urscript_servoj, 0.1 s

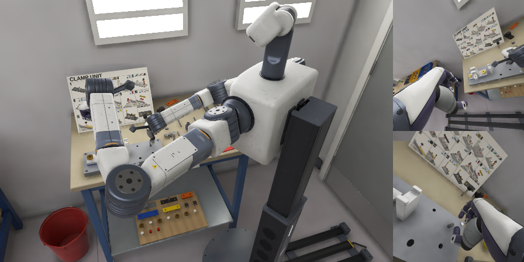R joints 60 -10 -91 61 22 -91 107, 568 109 66, 6 -3 -100, 87 -49 7, 12, tips 17 27 107, 18 65 108, 7 44 69, -10 41 60, -22 40 55. L joints 72 93 -54 121 88 -70 20, 450 400 388, 0 0 -100, -98 18 0, 25, tips 15 -19 125, 15 -75 125, 7 -43 74, -10 -40 66, -22 -39 60. Torso joints 835. Base. Camera -319 777 1015, 51 -58 -63, -74 -67 2
servoj([1.0474, -0.1813, -1.5956, 1.0640, 0.3905, -1.5837, 1.8672]) # right
rq_move(222) # right
set_thumb([0.017, 0.027, 0.107]) # right
set_index([0.018, 0.065, 0.108]) # right
set_middle([0.007, 0.044, 0.069]) # right
set_ring([-0.010, 0.041, 0.060]) # right
set_little([-0.022, 0.040, 0.055]) # right
servoj([1.2514, 1.6310, -0.9388, 2.1085, 1.5392, -1.2131, 0.3404]) # left
rq_move(188) # left
set_thumb([0.015, -0.019, 0.125]) # left
set_index([0.015, -0.075, 0.125]) # left
set_middle([0.007, -0.043, 0.074]) # left
set_ring([-0.010, -0.040, 0.066]) # left
set_little([-0.022, -0.039, 0.060]) # left
set_torso([0.835])
set_base([0.000, 0.000, 0.0000])

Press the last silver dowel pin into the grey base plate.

servoj([1.1140, -0.0633, -1.5807, 1.3345, 0.4485, -1.6908, 1.8439]) # right
rq_move(226) # right
set_thumb([0.017, 0.028, 0.107]) # right
set_index([0.017, 0.065, 0.108]) # right
set_middle([0.007, 0.044, 0.073]) # right
set_ring([-0.011, 0.041, 0.064]) # right
set_little([-0.021, 0.039, 0.059]) # right
servoj([1.2525, 1.6312, -0.9373, 2.1112, 1.5389, -1.2159, 0.3427]) # left
rq_move(187) # left
set_middle([0.007, -0.044, 0.074]) # left
set_little([-0.021, -0.039, 0.060]) # left
set_base([0.000, 0.000, -0.0001])
